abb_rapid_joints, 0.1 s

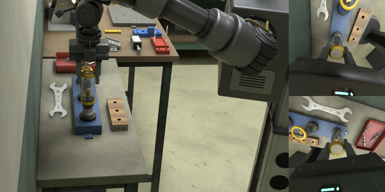R joints 115 -1 -121 74 -66 33 120, 589 -56 167, 0 0 -100, 71 -71 0, 42. L joints 120 21 -119 106 -65 22 -79, 513 172 169, 0 0 -100, -95 -32 0, 41. Torso joints 730. Base. Camera 210 1352 786, 10 -87 -48, -99 -15 7
T_ROB_R: MoveAbsJ [115.3,-0.5,-121.1,74.3,-66.4,32.5,119.5], vmax, fine, tool0;
T_ROB_R: g_MoveTo 42.3;
T_ROB_L: MoveAbsJ [120.5,20.7,-119.3,105.9,-65.4,22.4,-78.7], vmax, fine, tool0;
T_ROB_L: g_MoveTo 41.5;
Set_torso [729.6];
Set_base [0.0,0.0,0.0];

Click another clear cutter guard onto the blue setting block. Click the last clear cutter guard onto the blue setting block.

T_ROB_R: MoveAbsJ [113.0,-0.4,-121.2,74.4,-65.5,30.3,120.0], vmax, fine, tool0;
T_ROB_R: g_MoveTo 32.5;
T_ROB_L: MoveAbsJ [118.0,20.7,-119.9,106.1,-64.5,19.9,-78.5], vmax, fine, tool0;
T_ROB_L: g_MoveTo 1.5;
Set_base [0.1,0.0,0.0];
